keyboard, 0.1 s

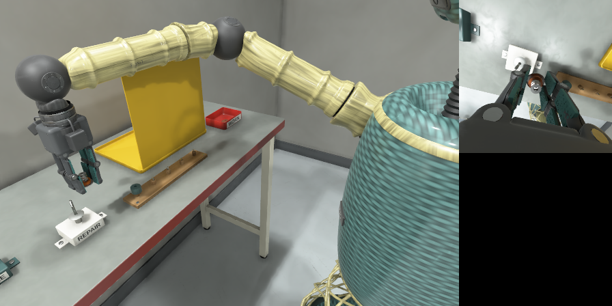R -346 374 520, 1 100 0, 54 -1 84, 29. Base. Camera 502, -2 52 85, 100 4 0

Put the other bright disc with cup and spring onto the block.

> a8 f2 s9 x17
